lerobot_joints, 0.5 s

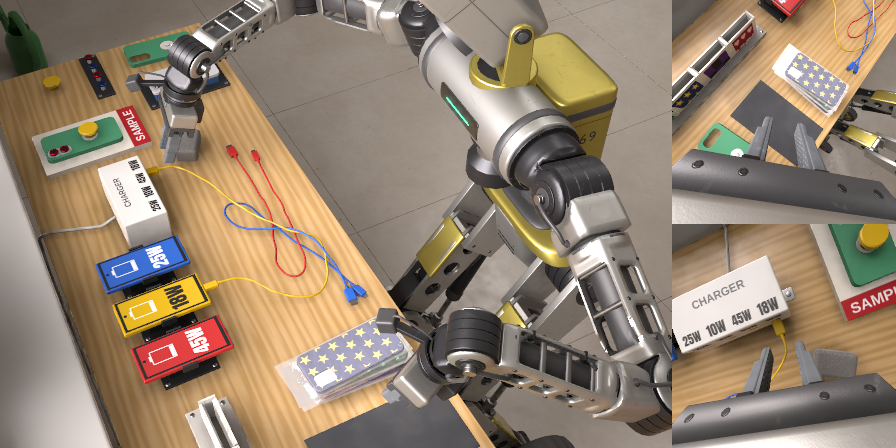R joints 69 66 -70 97 -110 75 36, 515 -368 829, 34 -3 -94, -9 -100 0, 32. L joints 7 68 17 119 97 -98 150, 364 332 924, 23 -41 -88, -87 -50 0, 32. Torso joints 310. Base. Camera 676 941 1965, -24 -64 -73, -92 38 -3
{"right_j1.pos": 69.1, "right_j2.pos": 65.7, "right_j3.pos": -70.1, "right_j4.pos": 96.6, "right_j5.pos": -109.8, "right_j6.pos": 75.1, "right_j7.pos": 35.9, "right_grip.pos": 29, "left_j1.pos": 7.1, "left_j2.pos": 67.9, "left_j3.pos": 17.4, "left_j4.pos": 118.7, "left_j5.pos": 97.1, "left_j6.pos": -98.0, "left_j7.pos": 149.5, "left_grip.pos": 29, "t1.pos": 309.9, "forward.pos": 0.0, "left.pos": 0.0, "turn_left.pos": 0.0}

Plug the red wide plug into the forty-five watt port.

{"right_j1.pos": 67.5, "right_j2.pos": 69.0, "right_j3.pos": -69.4, "right_j4.pos": 109.9, "right_j5.pos": -116.7, "right_j6.pos": 86.4, "right_j7.pos": 74.2, "right_grip.pos": 29, "left_j1.pos": 7.1, "left_j2.pos": 67.9, "left_j3.pos": 17.4, "left_j4.pos": 118.7, "left_j5.pos": 97.1, "left_j6.pos": -98.0, "left_j7.pos": 149.5, "left_grip.pos": 29, "t1.pos": 309.9, "forward.pos": 0.1, "left.pos": 0.0, "turn_left.pos": 0.0}
